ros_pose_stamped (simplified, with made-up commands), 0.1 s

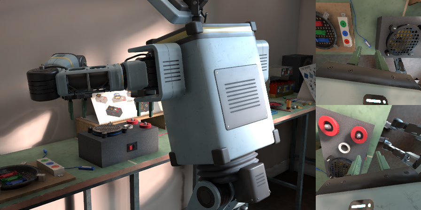R 334 29 189, 0 1 -100, -87 -48 0, 44. L 420 307 212, 0 0 -100, -21 -98 0, 40. Base. Camera -872 1043 576, 72 -65 -22, -67 -74 0
right_pose: {position: {x: 0.3340, y: 0.0294, z: 0.1894}, orientation: {x: -0.862, y: 0.508, z: 0.002, w: 0.002}}
right_gripper: {position: 0.0443}
left_pose: {position: {x: 0.4196, y: 0.3073, z: 0.2124}, orientation: {x: 0.994, y: -0.105, z: 0.001, w: 0.000}}
left_gripper: {position: 0.0400}
base: {forward: 0.0000, left: 0.0000, turn_left: 0.000}

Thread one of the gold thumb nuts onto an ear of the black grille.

right_pose: {position: {x: 0.3340, y: 0.0293, z: 0.1894}, orientation: {x: -0.861, y: 0.509, z: 0.002, w: 0.002}}
left_pose: {position: {x: 0.4195, y: 0.3069, z: 0.2122}, orientation: {x: 0.994, y: -0.105, z: 0.001, w: 0.000}}
base: {forward: 0.0010, left: -0.0041, turn_left: -0.012}
